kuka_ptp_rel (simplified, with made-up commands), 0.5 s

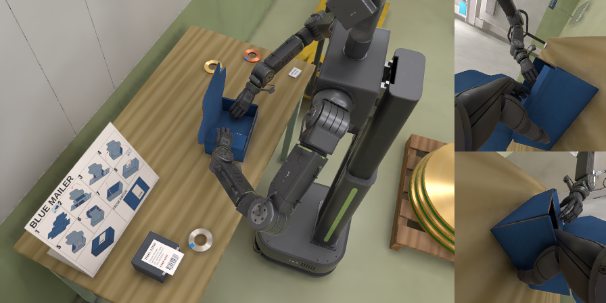R joints 29 48 -72 107 46 -25 -44, 416 -89 19, 48 6 -87, -4 100 5, 34, tips 13 16 104, 17 63 105, 3 63 105, -10 63 102, -23 65 92. L joints 19 55 -55 107 106 -28 -92, 407 117 72, 37 -34 -86, 5 93 -35, 75, tips 12 4 105, 18 -84 105, 3 -83 105, -11 -83 102, -23 -81 89. Torso joints 810. Base. Camera 114 932 1328, 18 -52 -83, -94 -33 1

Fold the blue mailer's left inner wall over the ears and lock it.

R: PTP_REL {A1 -0.01, A2 0.03, A3 0.05, A4 0.11, A5 -0.05, A6 -0.08, A7 0.07}
R: GRIP(34.0)
R: SET_thumb({thumb_x -0.3, thumb_y -1.2, thumb_z 1.0})
L: PTP_REL {A1 1.05, A2 0.43, A3 -1.65, A4 0.29, A5 -0.44, A6 1.07, A7 0.44}
L: GRIP(74.2)
L: SET_index({index_x 0.2, index_y 1.0, index_z -0.1})
